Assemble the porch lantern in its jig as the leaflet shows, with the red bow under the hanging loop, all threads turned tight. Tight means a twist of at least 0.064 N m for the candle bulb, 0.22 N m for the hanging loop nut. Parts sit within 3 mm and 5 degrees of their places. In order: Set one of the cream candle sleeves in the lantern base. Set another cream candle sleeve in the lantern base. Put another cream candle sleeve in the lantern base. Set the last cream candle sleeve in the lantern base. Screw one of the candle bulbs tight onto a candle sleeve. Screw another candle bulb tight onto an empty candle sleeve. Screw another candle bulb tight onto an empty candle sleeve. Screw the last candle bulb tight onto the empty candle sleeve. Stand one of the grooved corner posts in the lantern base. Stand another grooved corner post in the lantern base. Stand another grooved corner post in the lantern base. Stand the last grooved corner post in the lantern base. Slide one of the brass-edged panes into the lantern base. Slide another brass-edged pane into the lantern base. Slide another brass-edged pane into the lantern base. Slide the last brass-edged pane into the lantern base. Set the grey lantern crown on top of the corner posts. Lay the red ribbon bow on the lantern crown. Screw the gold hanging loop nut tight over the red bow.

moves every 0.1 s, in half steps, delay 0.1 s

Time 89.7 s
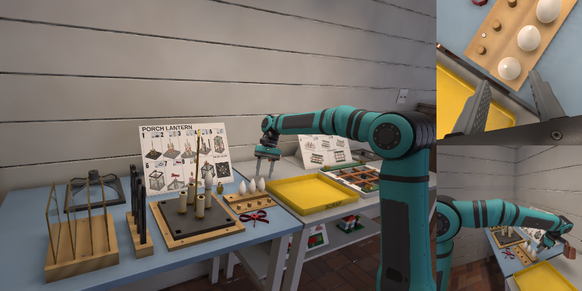C519 R559618504486589457405500531045

R492544474
R492546472
R492542476
R495532480
R497518488
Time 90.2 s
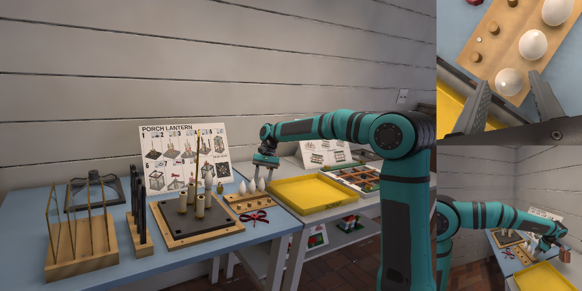C519 R557627499486589457405500531045

hold
hold
R500498498
R500498498500500500483
hold
hold
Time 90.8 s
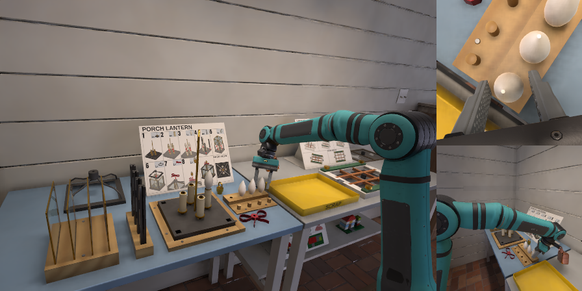C519 R557629498486589457405500531042

hold
R500484498
R500458498500500500496
R492426497500496500500
R481402493500488500500
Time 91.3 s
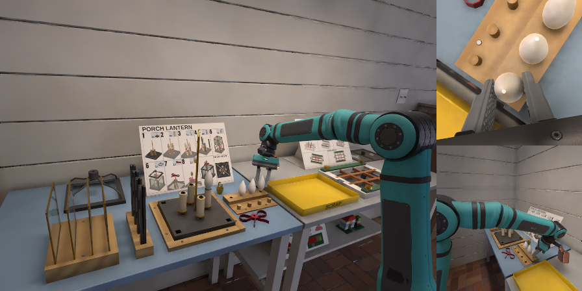C519 R557626498486589457405500531031

R463390489500480500500
R449384482500474500500
R432392471500472500500
R415408460500470500500
R402430447498472500500
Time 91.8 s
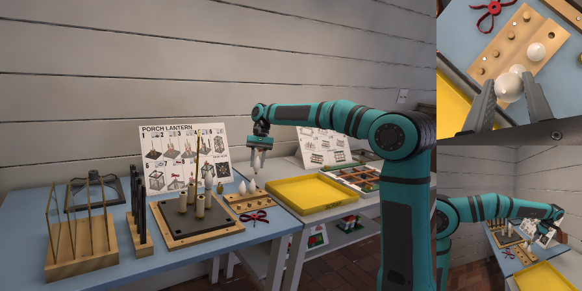C519 R547602495493589456401500515031

R391450437498474502500
R389462432498476502500
R387468430498478502500
R387470430500476500500
R387474430500476500500
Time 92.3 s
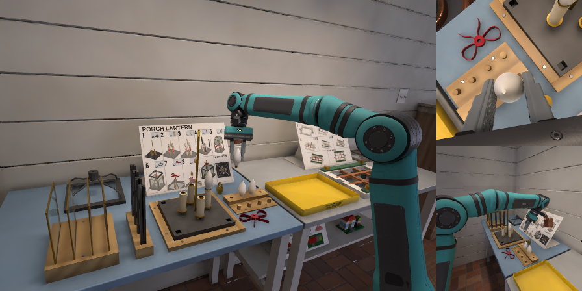C519 R523592482502589455400500496031

R385484432500474500500
R385496432498472500500
R387510432498468500500
R391522433498466502500
R402530441500468502500
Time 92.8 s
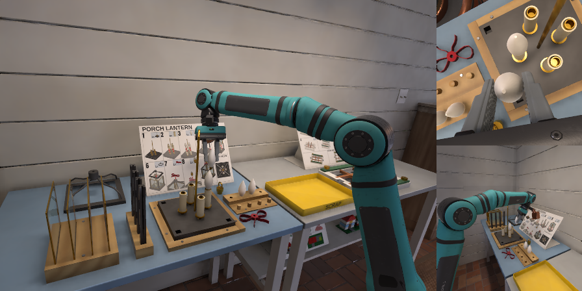C519 R498591468512589457403501474031

R420532451500474502500
R446534468500482500500
R471536482
R489532493
hold
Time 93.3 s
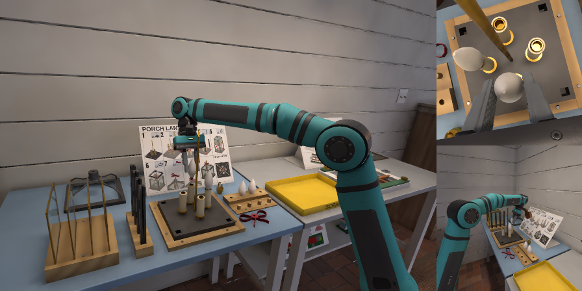C519 R484599459519589459409501459031

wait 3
R502498500
hold
hold
R504498502
hold
hold
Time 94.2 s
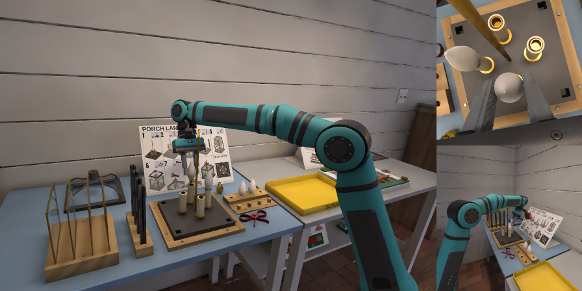C519 R484601459519589459409500459031

hold
hold
R504504500
R504512500
R504516500498498500500
R502516500498506502500
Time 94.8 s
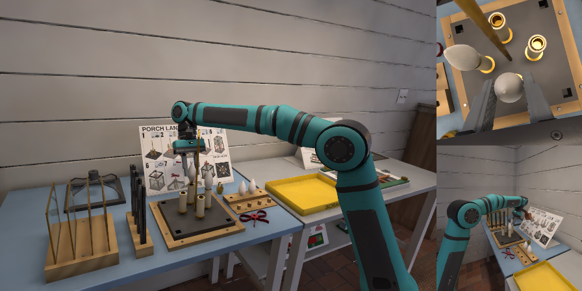C519 R484602459519589459409500459031

R502510500498544502500
R502504498500588502500
R500500498500620500500
R500500500500630498500
R500500500500632498500
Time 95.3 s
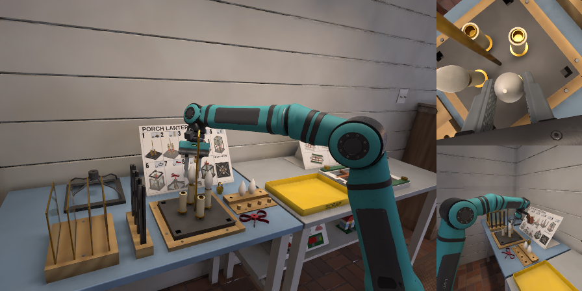C519 R483604459494589454400498509031

R500500500500632498500
R500500500498632496500
R502500502498624498500
R502500500498586498500
R504500498498536498510
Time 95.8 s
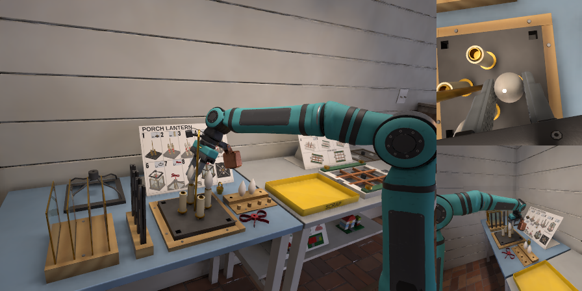C519 R482604460458588479452498588031

R504500496498466496500
R506498496500410498500
R506498498500374498500
R506498498498360500500
R506498496498356500500
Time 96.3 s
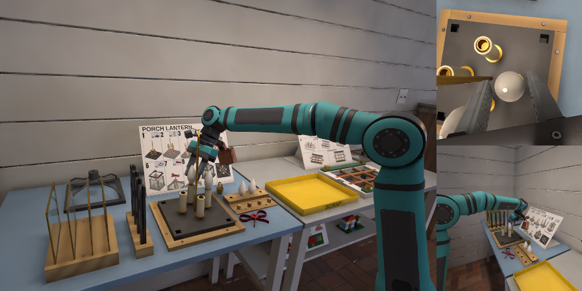C519 R483605460472589465421499561041

R506496498498354500500
R508496497500354500500
R508496499500360498500
R506496500500400498500
R504496500498452498486
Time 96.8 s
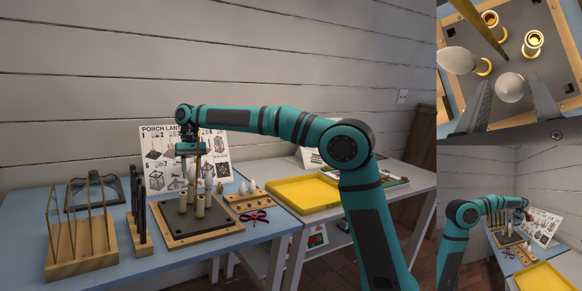C519 R484605460518589459409499458041

R504498500498528500500
R502496498500590500500
R500498498500630500500
R500498500500644498500
R500498500500646498495
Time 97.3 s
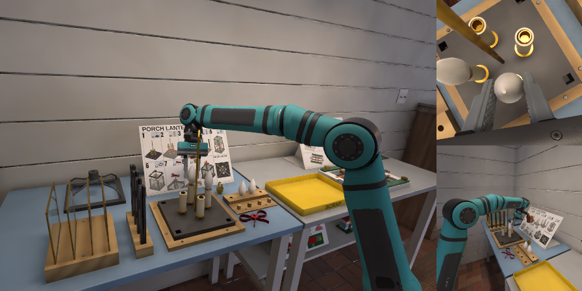C519 R483605459500589454400499497031

R500498502500646498500
R500498502498642498500
R500498502498636498500
R502498502498600498500
R504498500498552498510
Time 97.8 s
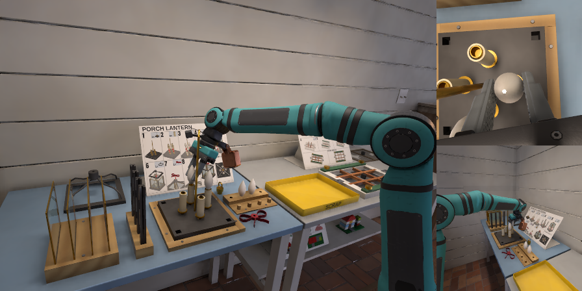C519 R482605460460589478449498586031

R504498498498482498500
R504496498500422498500
R504498498500380500500
R506498496498362500500
R506498496498356500500
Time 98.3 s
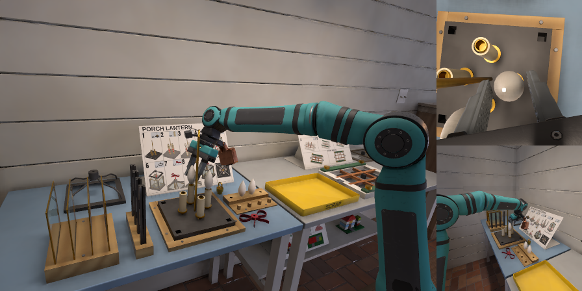C519 R483605460470589466423499564041

R508498495498356500500
R506498498500356498500
R508498499500358498500
R504496500498390498500
R504496500498440498486
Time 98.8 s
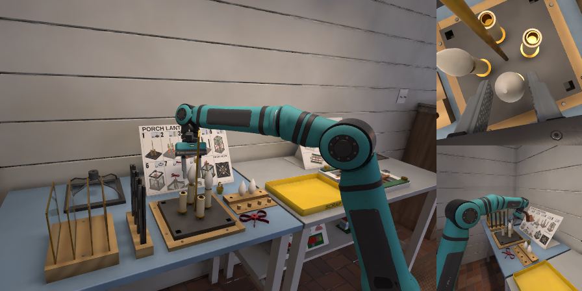C519 R484605460517589458408499462041

R504496498498514500500
R502496498500580500500
R500496498500624500500
R500496498500642500500
R500498500500644500495
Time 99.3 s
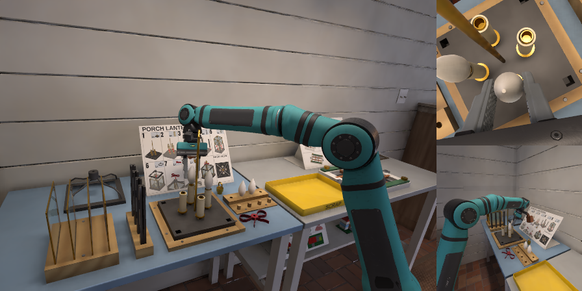C519 R483605459502589454400499492031

R500498500500646498500
R500498500498644498500
R500498502498640498500
R500498500498610498500
R502498500498564498510
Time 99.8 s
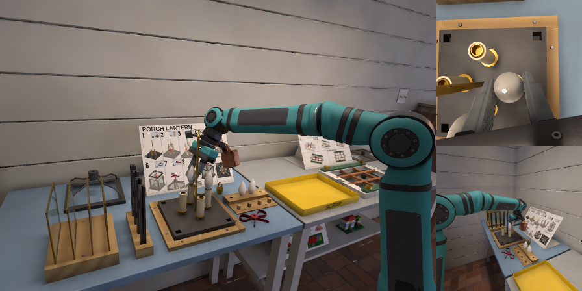C519 R483605460460589477446498584031

R504498498498496498500
R504498498498432498500
R504498498498384500500
R504498498498364500500
R506498496498356500500
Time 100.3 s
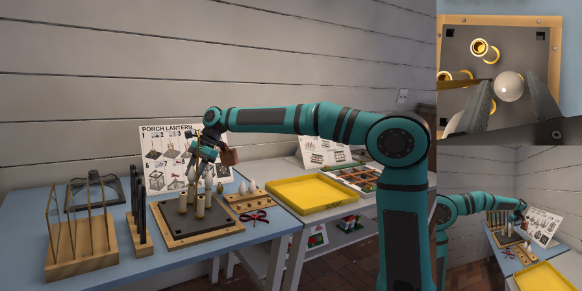C519 R483605460469589467426499567041

R508496495500356500500
R508498497500356500500
R508496499500356498500
R506498500498382498500
R502496500498430498500
